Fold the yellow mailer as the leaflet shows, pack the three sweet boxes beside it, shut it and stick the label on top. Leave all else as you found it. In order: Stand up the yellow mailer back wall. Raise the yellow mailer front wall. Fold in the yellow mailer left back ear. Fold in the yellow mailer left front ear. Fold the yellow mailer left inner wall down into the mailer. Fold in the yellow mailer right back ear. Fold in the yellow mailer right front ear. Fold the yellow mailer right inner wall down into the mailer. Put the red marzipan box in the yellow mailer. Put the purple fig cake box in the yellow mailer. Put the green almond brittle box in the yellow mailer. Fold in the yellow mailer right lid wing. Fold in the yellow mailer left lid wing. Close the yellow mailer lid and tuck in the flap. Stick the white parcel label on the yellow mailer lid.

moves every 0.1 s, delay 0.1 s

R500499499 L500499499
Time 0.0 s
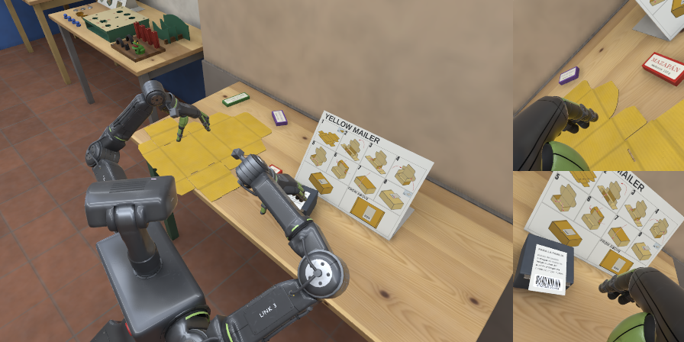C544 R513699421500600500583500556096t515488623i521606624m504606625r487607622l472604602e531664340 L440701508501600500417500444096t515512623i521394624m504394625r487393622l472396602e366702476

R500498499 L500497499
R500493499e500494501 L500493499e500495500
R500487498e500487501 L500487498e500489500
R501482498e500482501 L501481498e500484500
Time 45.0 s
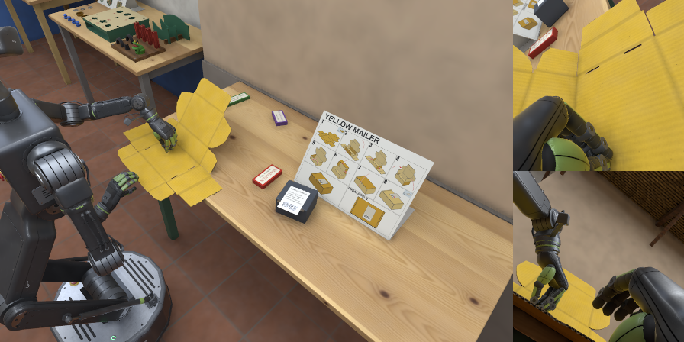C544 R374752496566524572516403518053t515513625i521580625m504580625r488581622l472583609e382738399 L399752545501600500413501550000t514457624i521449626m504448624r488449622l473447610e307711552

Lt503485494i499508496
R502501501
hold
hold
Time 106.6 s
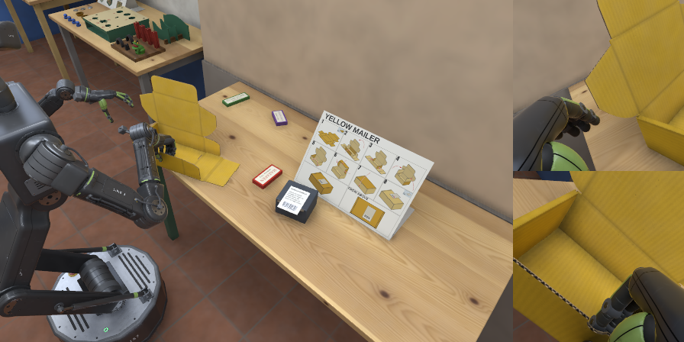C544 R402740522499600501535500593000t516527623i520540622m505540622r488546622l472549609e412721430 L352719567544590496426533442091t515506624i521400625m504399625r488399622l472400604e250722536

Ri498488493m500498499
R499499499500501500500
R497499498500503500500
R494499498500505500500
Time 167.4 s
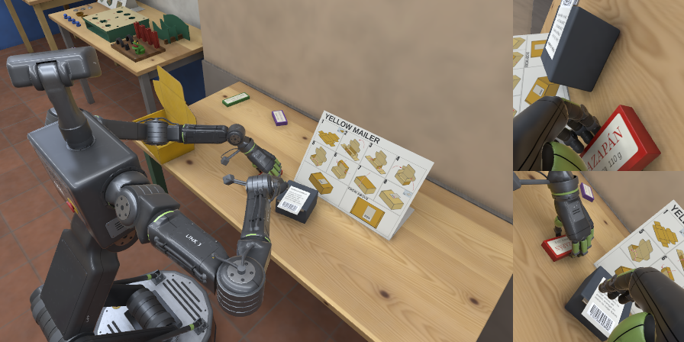C544 R507713435503600509536491593096t515488623i521606624m504606625r488607621l473603603e488659333 L507752503524593528424500565053t515487624i521419625m504419625r488424622l473422609e405701508

Li500513498
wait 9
L498497500
hold
hold
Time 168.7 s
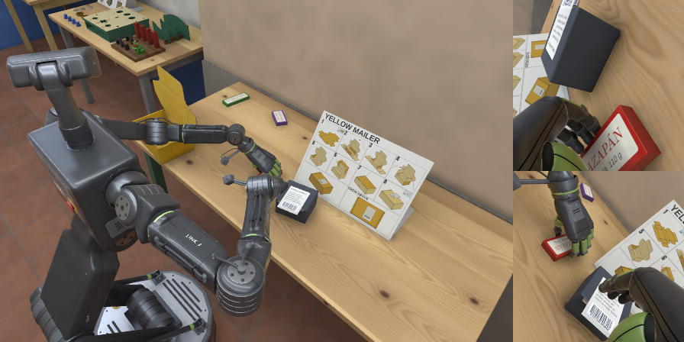C544 R507713435503600509536491593096t515488623i521606624m504606625r488607621l473603603e488660333 L507752503524593528424500565052t515488624i521420625m504420625r488425622l473425609e405701508

hold
L499480499500493500500
L498462499500485500500
L496454499500482499500
L492458500500482499500
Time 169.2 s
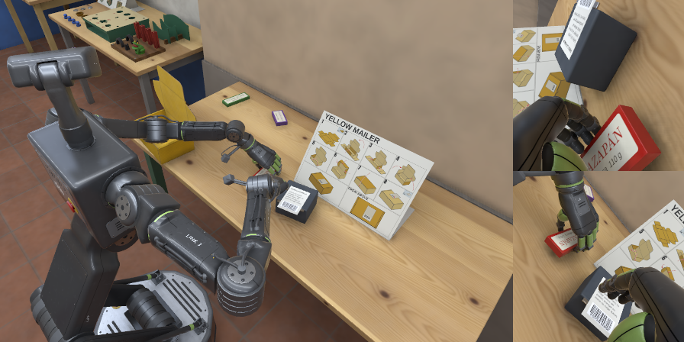C544 R507713435503600509536491593096t515488623i521606624m504606625r488607621l473603603e488660333 L507744503521593531418500557052t516488624i521420625m504420625r488425622l473425609e404699510

L483463502500481500500
L473469503500482500500
L465476504500482499500t499479497i500512499r500503499e484501515
L460484504500482500500
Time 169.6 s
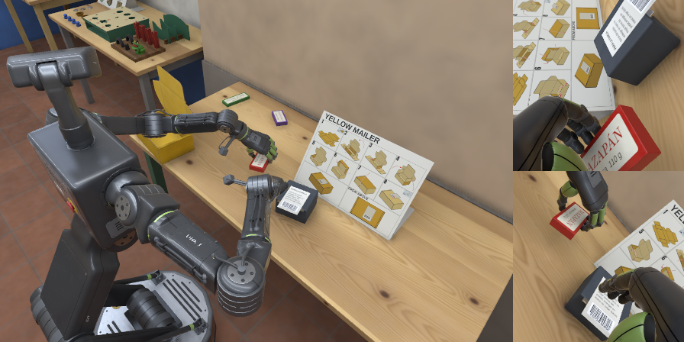C544 R507713435503600509536491593096t515488623i521606624m504606625r488607621l473603603e488660333 L498727504511593536404500530052t516488624i521420625m504420625r488425622l473425609e399697516

L458489504499482500500
L458492504499482500500
L458493504500482501500
L457493504500482501500
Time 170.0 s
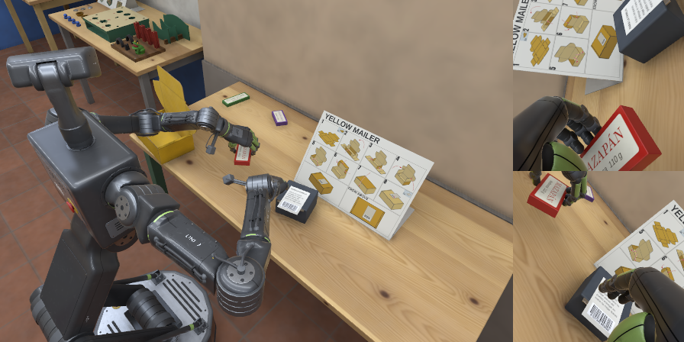C544 R507713435503600509535491593096t515488623i521606624m504606625r488607621l473603603e488660333 L483723505503593537400501506053t515488624i521420626m504420625r488425621l473425609e392700520

L457493504499482500500
L457493505499482500500
L458494505500483501500
L458493505500482501500
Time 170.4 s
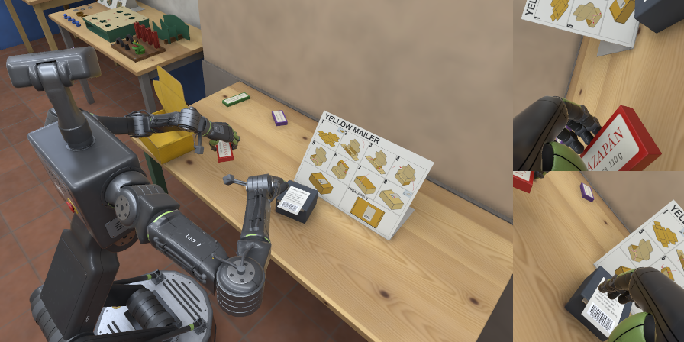C544 R507713435503600509536491593096t515488623i521606624m504606625r488607621l473603603e488660333 L464719507494593536402501479053t515488624i521420626m504420625r488425621l473425609e385703522

L459494504499483501500e490500505
L461494503499484501500e489476521
L461494505500484502500
L458495509500484502500
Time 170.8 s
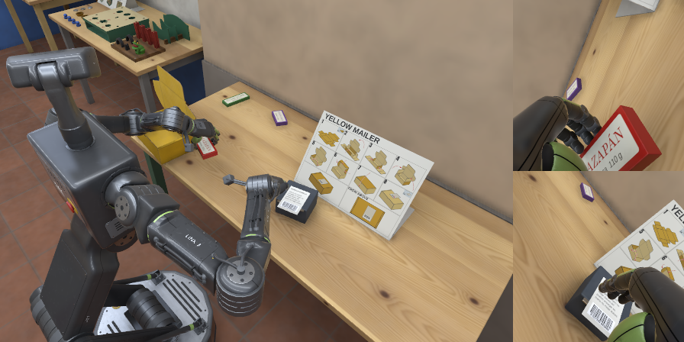C544 R507713435503600509536491593096t515488623i521606624m504606625r488607621l473603603e488660333 L445716509484593533412501452053t515488624i521420626m504420625r488425621l473425609e378693532

L456497514500487502500e475441528
L458498516500492502500e467454521
L461500521e457461516
L464503525499499501500e450472510
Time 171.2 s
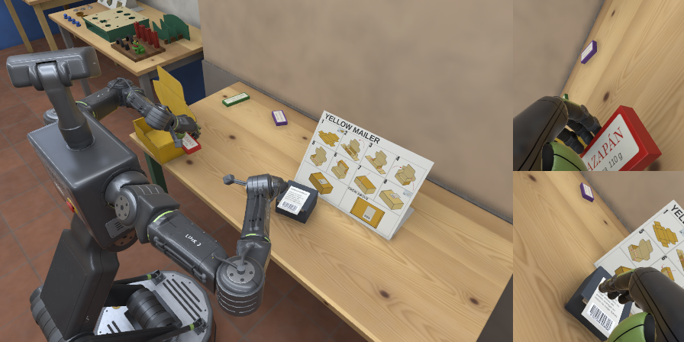C544 R507713435503600509536491593096t515488623i521606624m504606625r488607621l473603603e488660333 L429715514478593530421501439053t515488624i521420626m504420625r488425621l473425609e369675540

L467505528e445485505
L471507530e445493500
L473507532
L474507532
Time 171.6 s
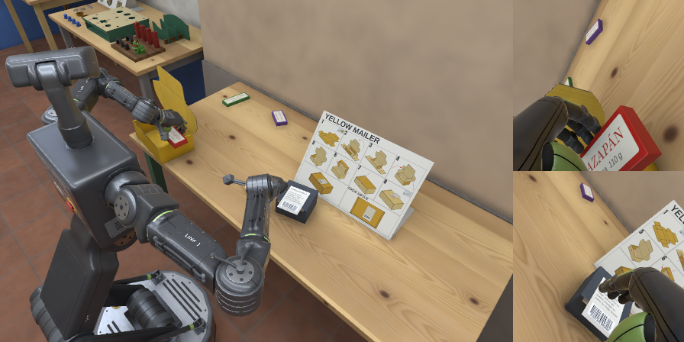C544 R507713435503600509536491593096t515488623i521606624m504606625r488607621l473603603e488660333 L415717526477593530422500438053t515488624i521420626m504420625r488425621l473425609e346667543

L475508532
L475508533
L475508533499500500500
L475508533
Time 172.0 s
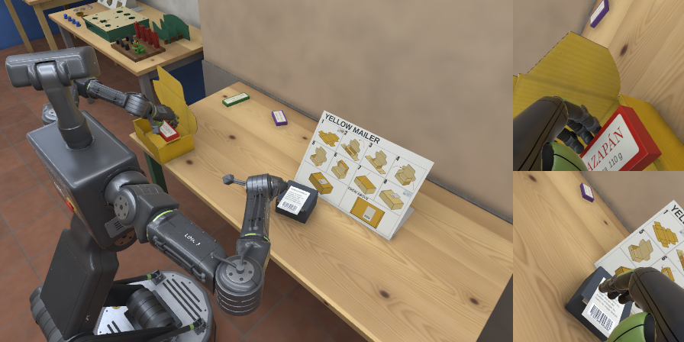C544 R507713435503600509536491593096t515488623i521606624m504606625r488607621l473603603e488660333 L404721541477593530422500438052t515488624i521420626m504420625r488425621l473425609e324667538

L475507533500500500500
L476507532
L484504520
L493501508
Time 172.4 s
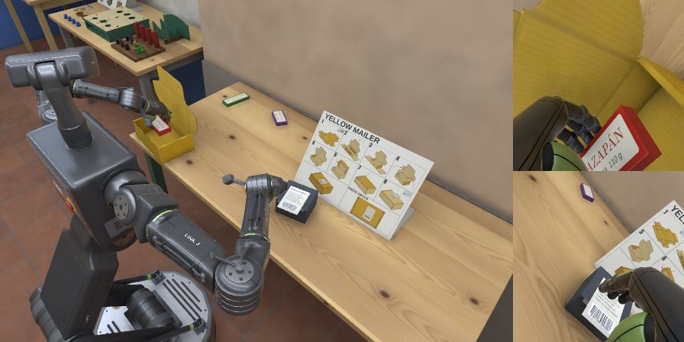C544 R507713435503600509536491593096t515488623i521606624m504606625r488607621l473603603e488660333 L391725557477593529422500438053t515488624i521420626m504420625r488425621l473425609e308664530

hold
L501499499
hold
hold
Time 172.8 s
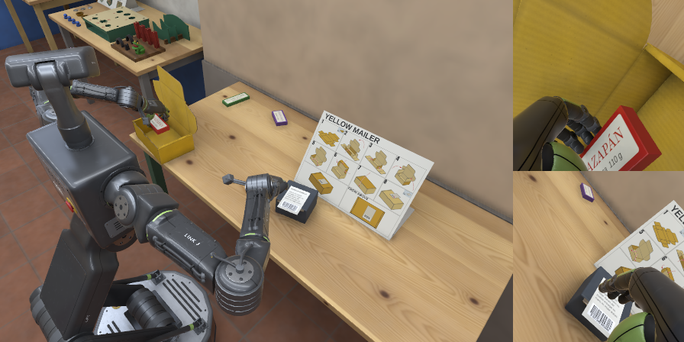C544 R507713435503600509536491593096t515488623i521606624m504606625r488607621l473603603e488659333 L391725558477593529421500438053t515488624i521420626m504420625r488425621l473425609e308664530

L500499499
L501499498
hold
hold
hold
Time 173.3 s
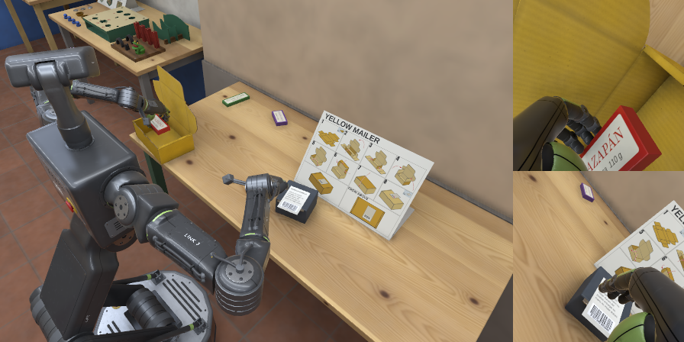C544 R507713435503600509536491593096t515488623i521606624m504606625r488607621l473603603e488659333 L391725557477593529421500438053t515488624i521420626m504420625r488425621l473425609e308665530

L502513502
L505528503
L505534502
L503534501
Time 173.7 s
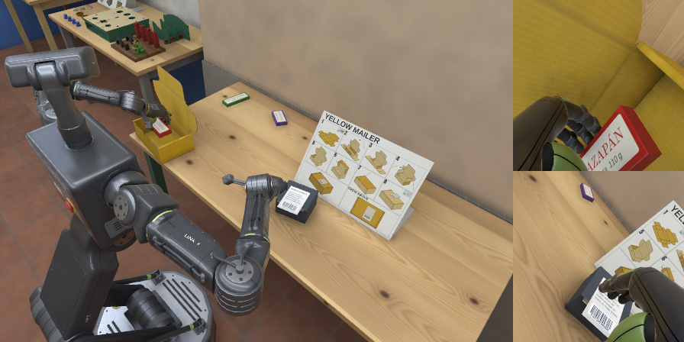C544 R507713435503600509536491593096t515488623i521606624m504606625r488607621l473603603e488659333 L392732558477593529421500438053t515488624i521420626m504420625r488425621l473425609e311666531

L501534500
L500531500
L500523499
L500512499
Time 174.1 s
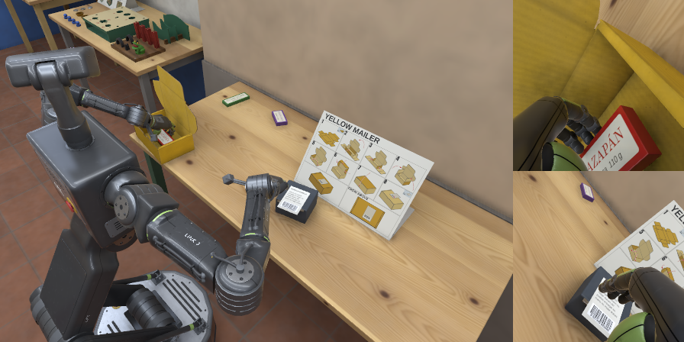C544 R507713435503600509536491593096t515488623i521606624m504606625r488607621l473603603e488659333 L393749558476593529422500438053t515488624i521420626m504420625r488425621l473425609e316672534

L499506499
L499503499
L499503500t502479497r500502500
hold
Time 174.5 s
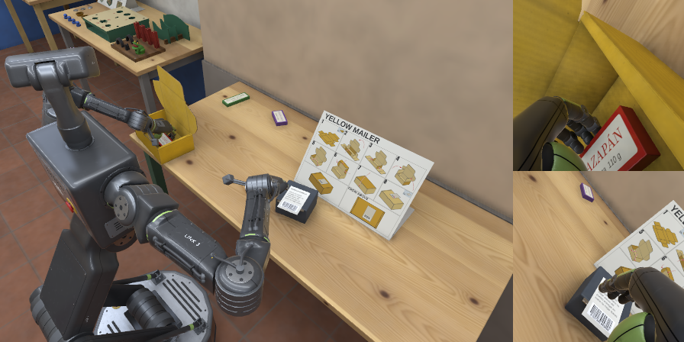C544 R507713434503600509536491593096t515488623i521606624m504606625r488607621l473603603e488659333 L393750558477592530422500438052t514488624i521421626m504420625r487425621l473425609e316673534

hold
L500499500500500500500
hold
L500500501
hold
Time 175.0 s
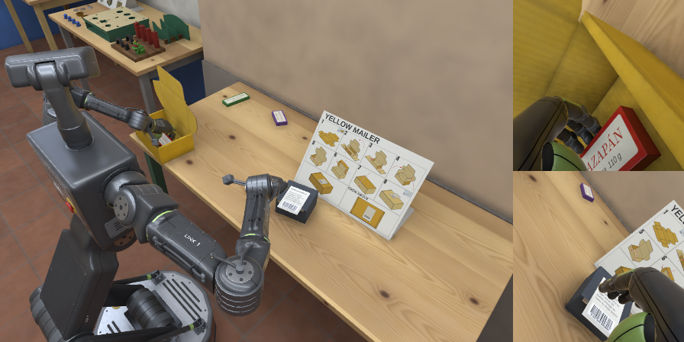C544 R507713435503600509536491593096t515488623i521606624m504606625r488607621l473603603e488660333 L393750558476592530422500438053t514488624i521421626m504420626r487425622l473425609e316673534

L500499500
hold
L500499500
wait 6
Lt502487499i500507499m500505499
Lt500498500i500501500m500501500r500501500
Lt500502500i500498500m500498500r500498500l500498500
Lt500503500i500496500m500496500r500495500l500496500
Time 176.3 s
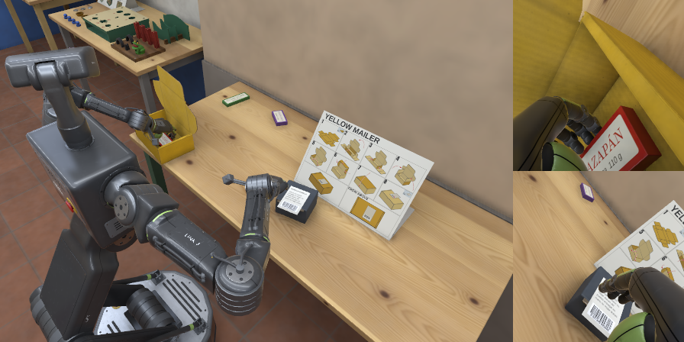C544 R507713435503600509536491593096t515488623i521606624m504606625r488607621l473603603e488659333 L393750559476592530422500438054t515490624i521420626m504420626r487425622l473425609e316673534

Lt500507500i500492500m500492500r500488500l500489500
Lt500508500i500491500m500491500r500486500l500487500
Lt500505500i500494500m500494500r500490500
Lt500501500
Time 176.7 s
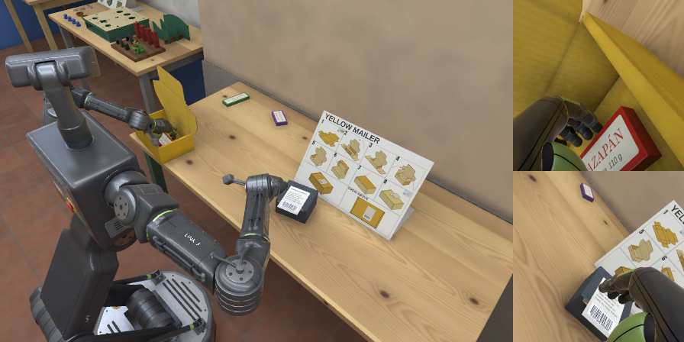C544 R507713435503600509536491593096t515488623i521606624m504606625r488607621l473603603e488659333 L393750559476592530422500438070t514497625i521411626m504411626r487412622l472411609e316673534

Ll500498499
hold
L499492499
L497473498
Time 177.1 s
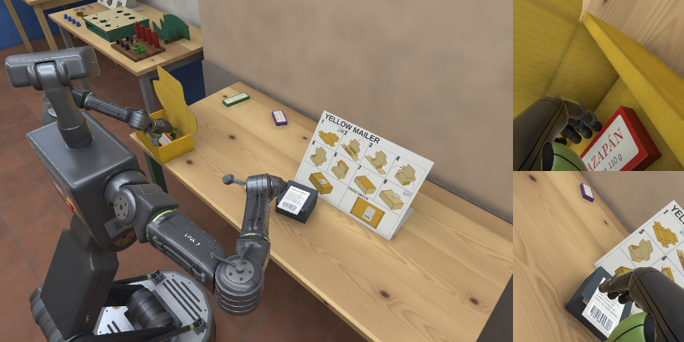C544 R507713435503600509536491593096t515488623i521606624m504606625r488607621l473603603e488659333 L393749558476593530422500438071t514497624i521410626m504410626r487410622l473412609e316672534

L495456498
L495450497
L499454495498502499500
L505469489494507496500
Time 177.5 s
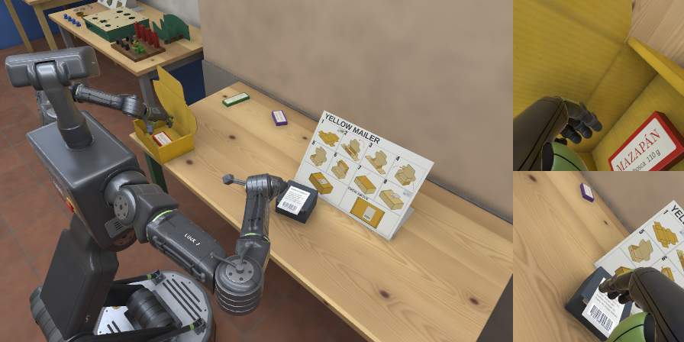C544 R507713435503600509536491593096t515488623i521606624m504606625r488607621l473603603e488659333 L392732558477593530421501438071t514497625i521410626m504410626r487410622l473412609e311668531

L510481484491510494500
L511485482490511492500
L511485482490512492500
L511486482490512492500
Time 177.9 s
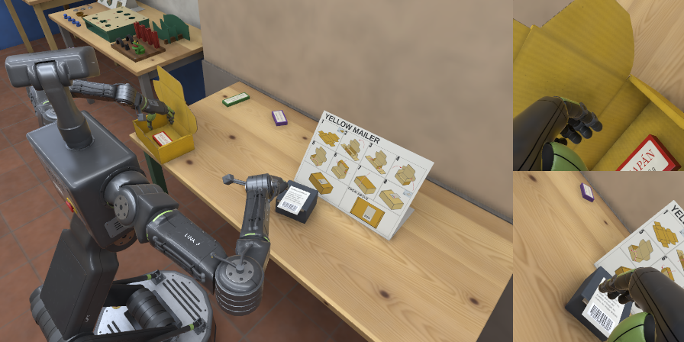C544 R507713435503600509536491593096t515488623i521606624m504606625r488607621l473603603e488659333 L398722550493598518412502452071t514497625i521410626m504410626r487410622l473412609e305664528

L512486482490512491500
L512486483490511492500
L510488486491509493500
L505493492495505496500
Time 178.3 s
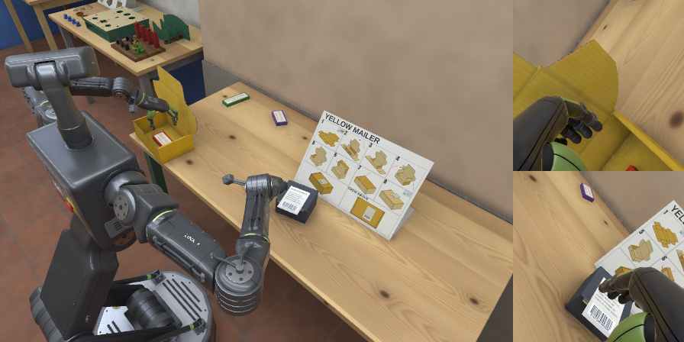C544 R507713435503600509536491593096t515488623i521606624m504606625r488607621l473603603e488659333 L403717543506600506406507465071t514497625i521410626m504410626r487410622l473412609e303663526

hold
hold
hold
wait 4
B499498500
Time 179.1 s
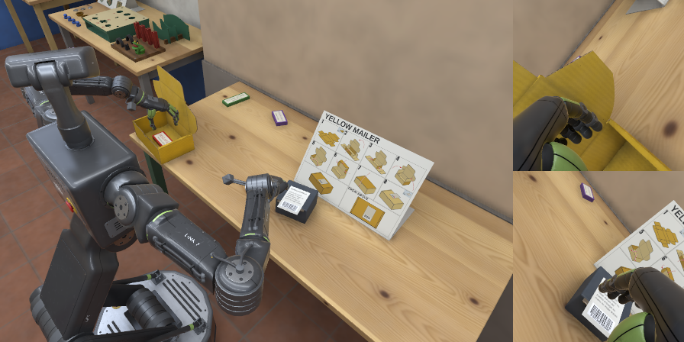C544 R507713435503600509536491593096t515488623i521606624m504606625r488607621l473603603e488659333 L404716541508600503406508467071t514497625i521410626m504410626r487410622l473412609e303662526

B497491500
L500499499 B494480501
B491468501
B488458501
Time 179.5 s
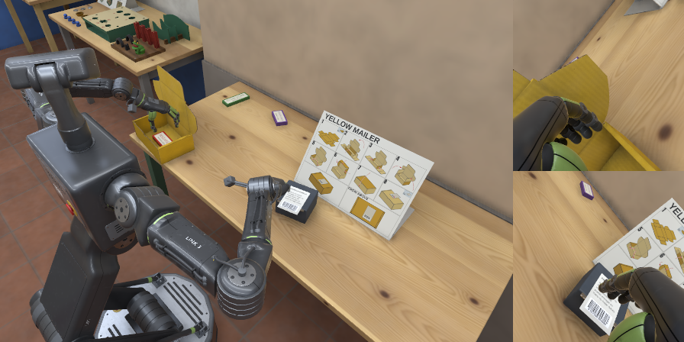C544 R509713431503600508535491593096t515488623i521606624m504606625r488607621l473603603e490660329 L406716537508600502406508467071t514497625i521410626m504410626r487410622l473412609e304662522

B485450501
B483445501
B483442501
B483442502
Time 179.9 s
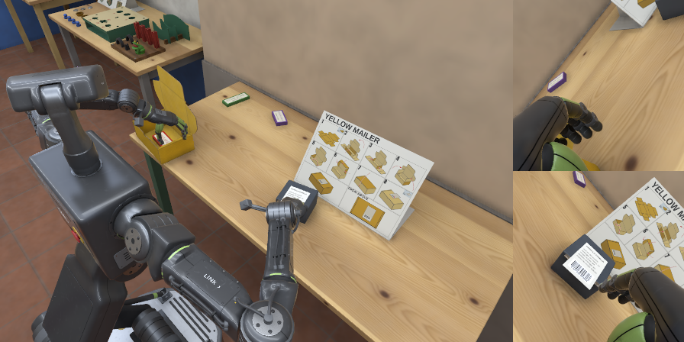C544 R521713409503600509535491593096t515488623i521606624m504606625r488607621l473603603e500660310 L418716515508600503406509467071t514497625i521410626m504410626r487410622l473412609e314662503

B484445502
B485449501
B487457501
B490466501
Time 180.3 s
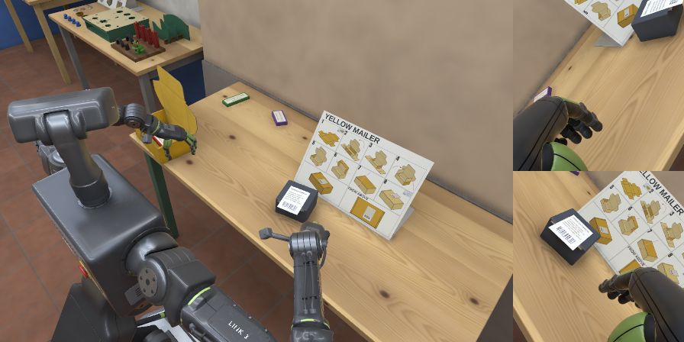C544 R532713387503600509535491593096t515488623i521606624m504606625r488607621l473603603e513659288 L429716493508600503406508467071t514497625i521410626m504410626r487410622l473412609e326662480

B493477500
B497489500
B501499496
B506504488
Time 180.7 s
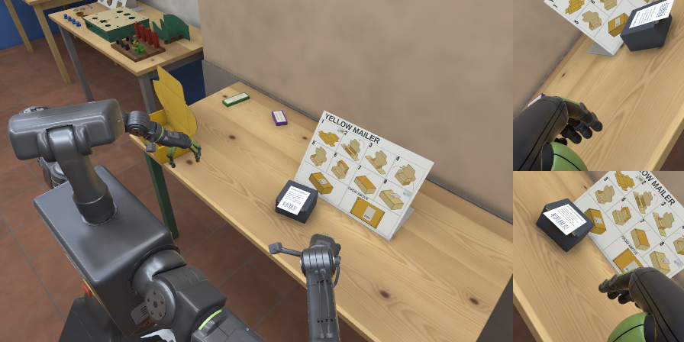C544 R536713379503600509535490593096t515488623i521606624m504606625r488607621l473603603e519659278 L433715485508600504406509467071t514497625i521410626m504410626r487410622l473412609e331662469

B511507476
B515510465
B520512454
B524513446
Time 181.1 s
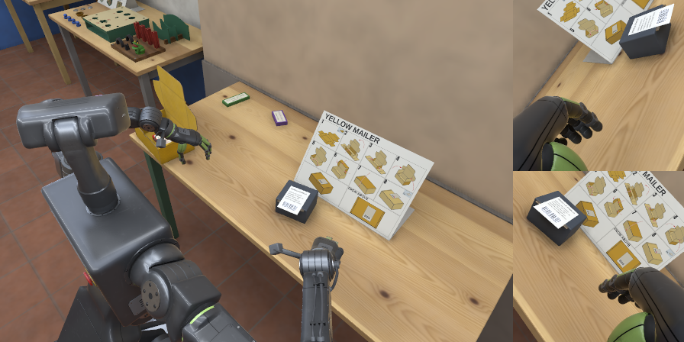C544 R538713376504600508542491590096t515488623i521606624m504606625r488607621l473603603e514659276 L444716490508600502404509475071t514497625i521410626m504410626r487410622l473412609e339662480

B528515439
B531517431
B532518427
B534518424
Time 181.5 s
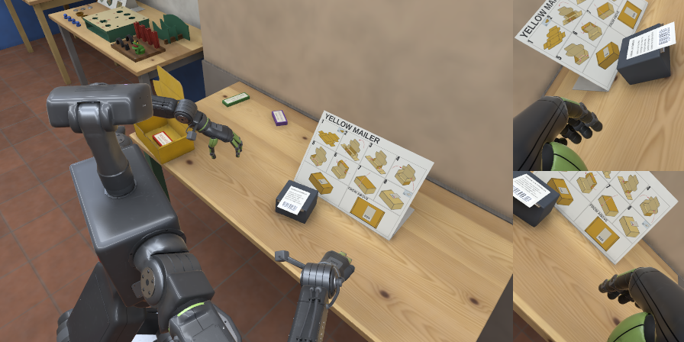C544 R543713365505600508559491580096t515488623i521606624m504606625r488607621l473603603e500660272 L473716495509600501401509494071t514497625i521410626m504410626r487410622l473412609e367662504

B535518424
B535519423
B533518426
B531517429
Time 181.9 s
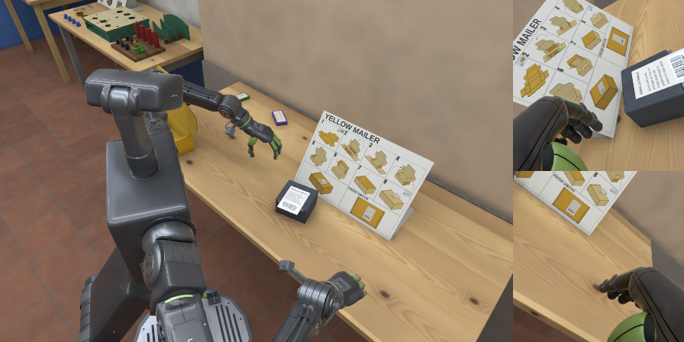C544 R546713350507600506576491564096t515488623i521606624m504606625r488607621l473603603e483660270 L508716494508600499402508517071t514497625i521410626m504410626r487410622l473412609e407662527

B529516435
B525514443
B521512452
B517510461
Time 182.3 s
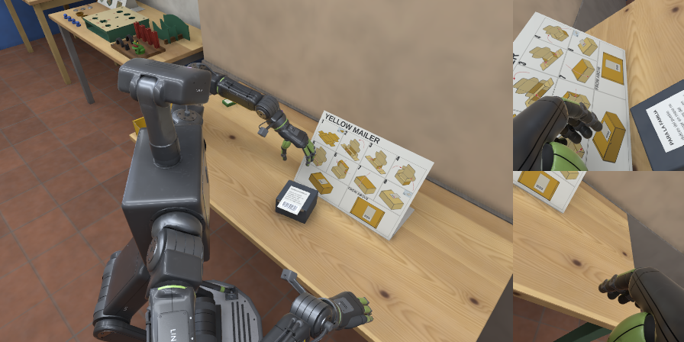C544 R546713339508600505587491548096t515488623i521606624m504606625r488607621l473603603e467660272 L536716486508600497407508536071t514497625i521410626m504410626r487410622l473412609e445662539

B513508472
B508505483
hold
hold
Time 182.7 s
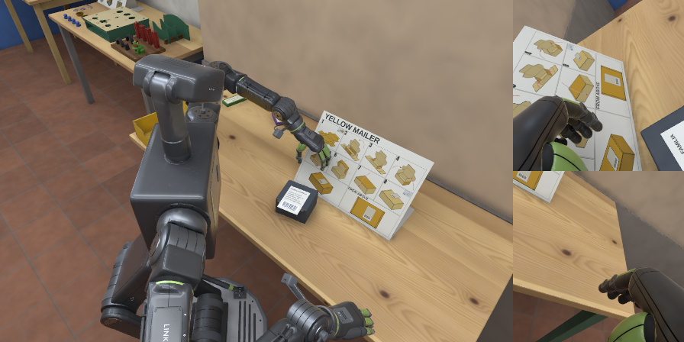C544 R546713334508600504590491542096t515488623i521606624m504606625r488607621l473603603e461660274 L547716482508600496410508543071t514497625i521410626m504410626r487410622l473412609e463662542

L498498499
hold
hold
hold
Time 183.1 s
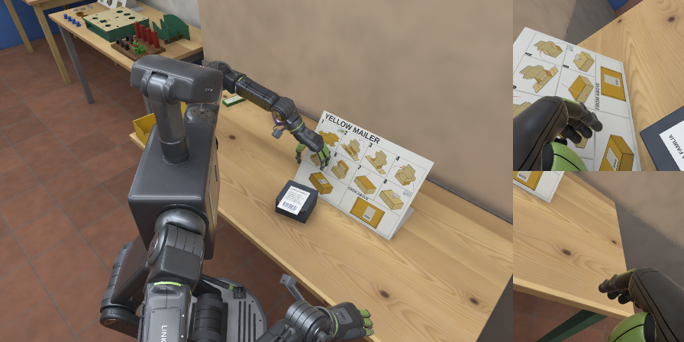C544 R545713334508600504590491542096t515488623i521606624m504606625r488607621l473603603e461659274 L546716482508600497410509542071t514497625i521410626m504410626r487410622l473412609e463662542

hold
hold
L497499501t501502500i500498500m500498500r500498500l499494498
L489500506t501505500i500495500m500495500r500495500l499493498
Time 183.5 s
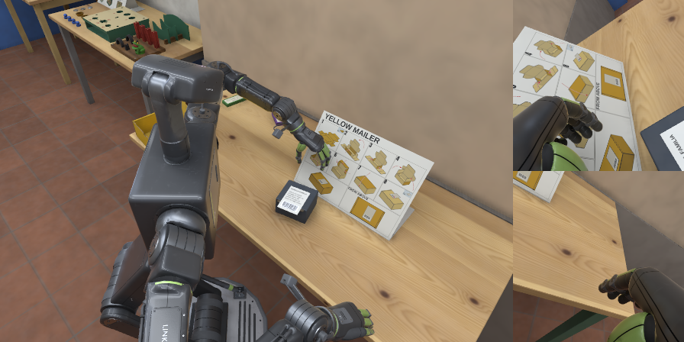C544 R545713334508600504590491542096t515488623i521606624m504606625r488607621l473603603e461659274 L546716482508600497410508542071t514497625i521410626m504410626r487410622l473412609e463662542

L480502512l499493497
L476503515t500503500
L475503516
L476502515l500501500
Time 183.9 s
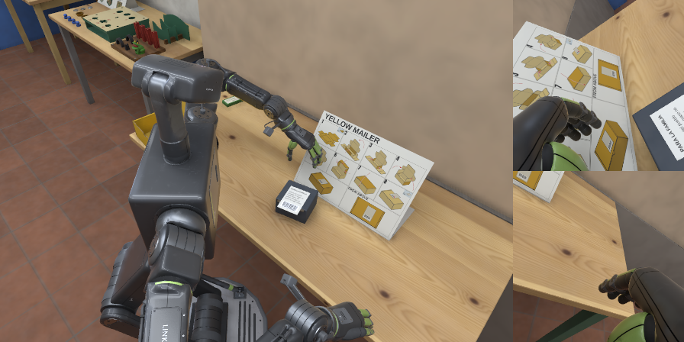C544 R545713334508600504590491542096t515488623i521606624m504606625r488607621l473603603e461659274 L537717488508600497410509542081t515501625i521406626m504405626r487405622l472404606e449659542

L476502515l501502501
L476503515499500501500
L476503515
L477503515l500499500e471494491
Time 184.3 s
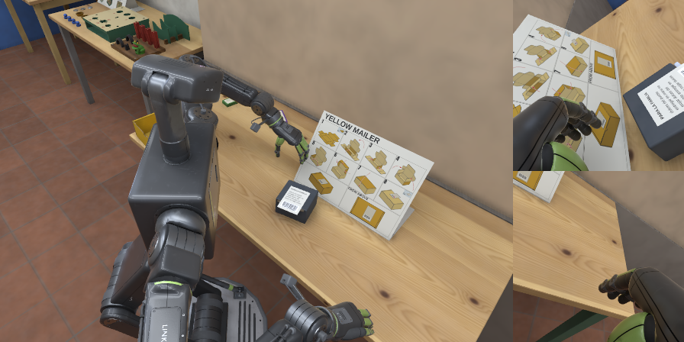C544 R545713334508600504590491542096t515488623i521606624m504606625r488607621l473603603e461659274 L527718494508600497410509542081t515502625i521406626m504405626r487405622l473406607e439656540

L477503514l499498499
L477503514500501500500
L476503515
L477503515
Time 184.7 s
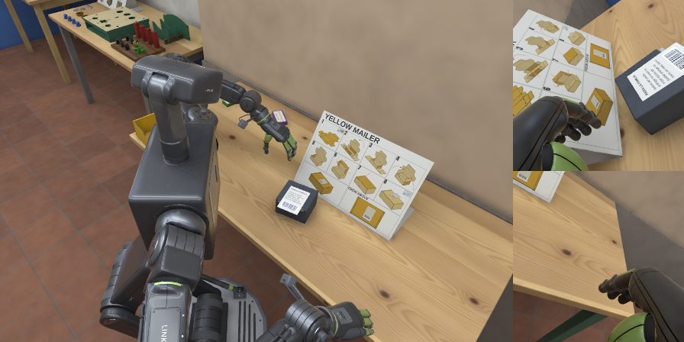C544 R545713334508600504590491542096t515488623i521606624m504606625r488607621l473603603e461660274 L517719501508600497410509543081t515502625i521406626m504405626r487405622l473407608e425652536

L477502515
L478502515499500500500e473503485
L478503515e474506485
L479503517e477506485
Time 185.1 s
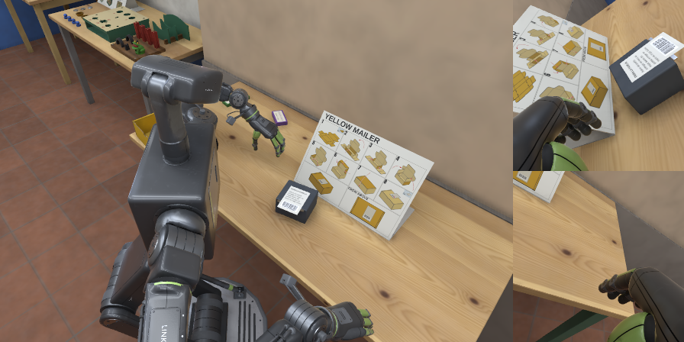C544 R545713334508600504590491542096t515488623i521606624m504606625r488607621l473603603e461660274 L506721508509600496410509542081t515502625i521406626m504405626r487405622l473407608e413651529

L480503518501500501500e478507485
L480503518501499501500e481506485
L482503519
L487503522502497500500
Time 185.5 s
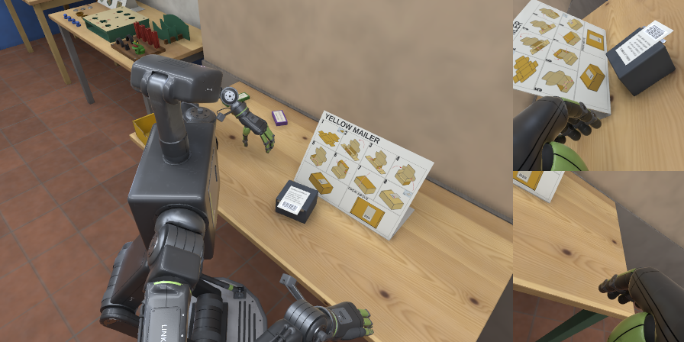C544 R545713334508600504590491542096t515488623i521606624m504606625r488607621l473603603e461659274 L496722516508600498409508541081t515502625i521406626m504405626r487405622l473407608e403653522

L492504525503495501500
L495504526504494501500
L496504526504494501500
L501504527504494500500
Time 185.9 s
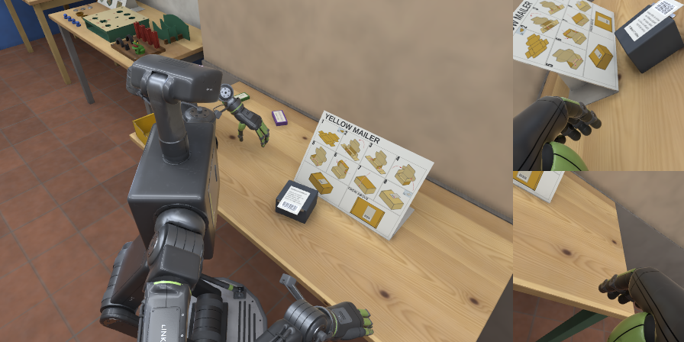C544 R545713334508600504590491542096t515488623i521606624m504606625r488607621l473603603e461659274 L492724529507600503406506534081t515502625i521406626m504405626r487405622l473407608e400654519

L506503527504494500500
L508503526503494501500
L509503526503494501500
L510503527504494500500
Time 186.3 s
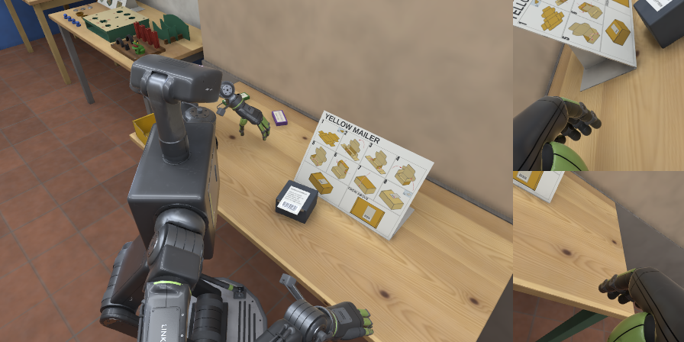C544 R545713334508600504590491542096t515488623i521606624m504606625r488607621l473603603e461659274 L494725539506599508404504526081t515502625i521406626m504405626r487405622l473407608e402654522

L510503526504494500500
L510503525504494501500
L510503526504494501500
L510503526504495500500
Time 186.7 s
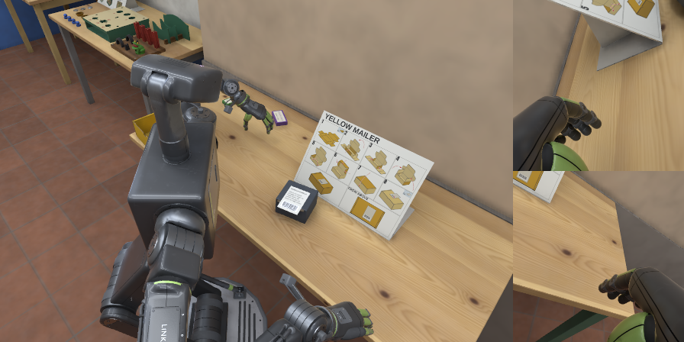C544 R545713334508600504590491542096t515488623i521606624m504606625r488607621l473603603e461659274 L498727551504599514402502518081t515502625i521406626m504405626r487405622l473407608e407654526

L510503526504495500500
L510503526504494500500
L510503526504494500500
L510503526504494501500
